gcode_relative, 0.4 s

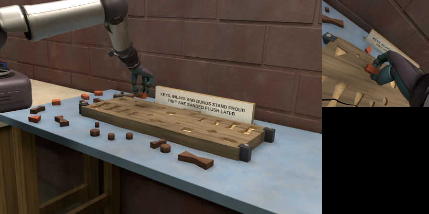R 727 168 102, 0 0 -100, 100 6 0, 19, tips 15 30 124, 23 64 125, 5 64 125, -10 42 56, -22 41 51. Base. Camera -226 -942 444, 67 69 -27, 72 -69 3

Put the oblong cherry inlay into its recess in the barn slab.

G91 G1 X1.2 Y0.6 Z-13.4 A-0.2 B-0.6 C3.0 S3.8
M100 (ring) 0.4 1.1 -1.1
